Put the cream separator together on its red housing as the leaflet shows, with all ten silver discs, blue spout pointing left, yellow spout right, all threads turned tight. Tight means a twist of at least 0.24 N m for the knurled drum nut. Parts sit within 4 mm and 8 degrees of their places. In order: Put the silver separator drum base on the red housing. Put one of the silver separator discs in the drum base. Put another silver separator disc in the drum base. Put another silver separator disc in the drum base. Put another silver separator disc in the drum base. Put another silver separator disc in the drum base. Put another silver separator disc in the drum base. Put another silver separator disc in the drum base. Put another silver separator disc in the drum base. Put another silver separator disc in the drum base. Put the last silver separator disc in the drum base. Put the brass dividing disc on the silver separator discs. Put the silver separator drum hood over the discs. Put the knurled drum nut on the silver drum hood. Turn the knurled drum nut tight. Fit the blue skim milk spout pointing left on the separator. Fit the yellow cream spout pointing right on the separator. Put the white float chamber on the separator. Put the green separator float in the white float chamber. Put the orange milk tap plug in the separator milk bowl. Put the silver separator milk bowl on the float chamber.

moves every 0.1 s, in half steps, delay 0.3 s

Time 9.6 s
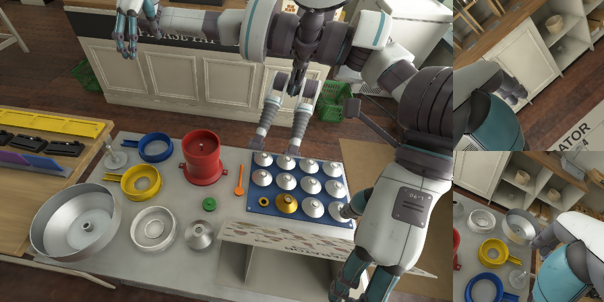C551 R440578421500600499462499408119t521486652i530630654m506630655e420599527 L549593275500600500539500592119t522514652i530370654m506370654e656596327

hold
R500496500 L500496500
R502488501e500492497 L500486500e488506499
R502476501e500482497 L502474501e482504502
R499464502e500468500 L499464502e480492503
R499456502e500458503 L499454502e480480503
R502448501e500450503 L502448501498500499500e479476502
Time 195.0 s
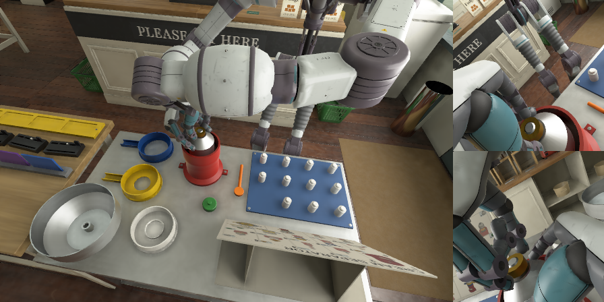C551 R480635377574550455449498414049t525511653i524607655m509556579e466630535 L481624376501600499463499407022t522471653i522412655m509445592e578560348

Ri498493500 L501498498502400504500e607492463
Rt494505500m500500501 L501498498502406504500
L501500498501414506500e579468478
Rt495506500i499492500 L500502500501424506500
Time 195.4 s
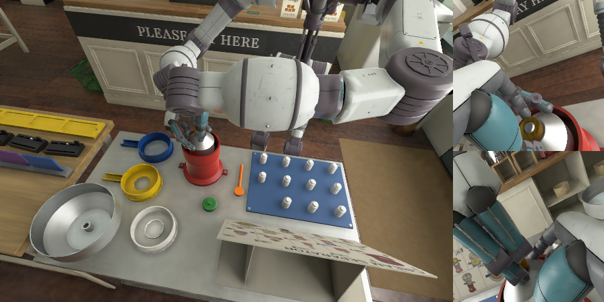C551 R480635377574550455449498414049t525511653i524607655m509555579e466630535 L481624375501600499535498407022t522471653i522412655m509445592e599560339

R500514500t495507500 L500500500502434504500e544452487
L500502500502440504500
Ri499491500m500500499 L500500500500446503500e525470493
L500500500500466503500
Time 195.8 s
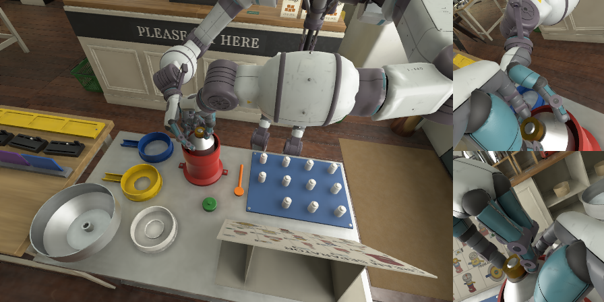C551 R480635377574550455449498414049t525511653i523607655m509555580e466630535 L481624375501600500583499444022t522471653i522412655m509445592e611551335

R503512500
Rt494508500 L500502497499498502500
hold
hold
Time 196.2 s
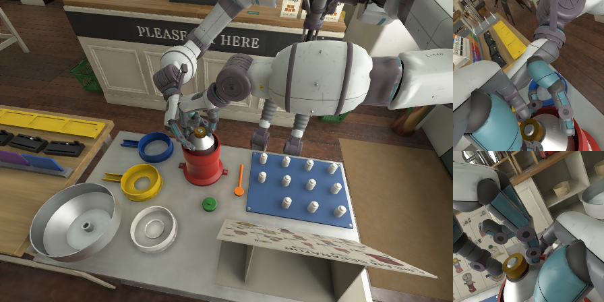C551 R480635377574550455449498414049t525511653i524607655m509555579e466630535 L481624375499600501596501473022t522471653i522412655m509445592e614547334

Rt495509499i499489500 Lt500499500i501504499
Lt500496500i501507499
Rt495509499 Li501506500
Lt499496500
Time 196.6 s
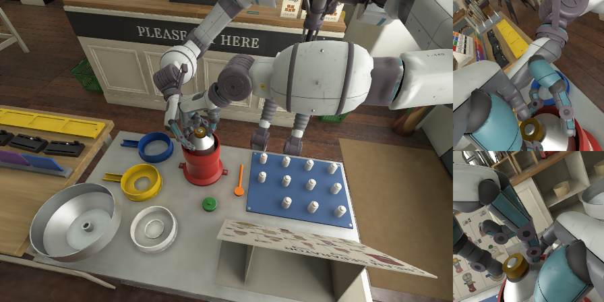C551 R480635377574550455449498414049t525512654i524607655m509555579e466630535 L482624375499600500596501473022t522471653i522413655m509445592e614547334

Rt495508500i499490500 Lt500498500i500502500
Rt495507500i499491500 Lt500494499i500506498m500500498
Rt494506500i498492500 L498502499t501490498i502510497m500501496
Lt501489497
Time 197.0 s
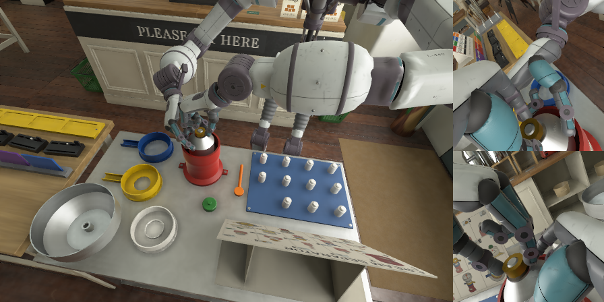C551 R480635377574550455449498414049t525512653i524607655m509555579e466630535 L481624375499600500596501473017t522469653i523417655m509445592e614547334

Rt495507500 L498502499500504500500t501488497i502511497m500500496
Rt495508500i499491500 L498502499498524499500m500500496
Ri499490500 L498500499498548499500m500500496
Rt495509499i499489500 L498500499501560498500m500500496e481558509
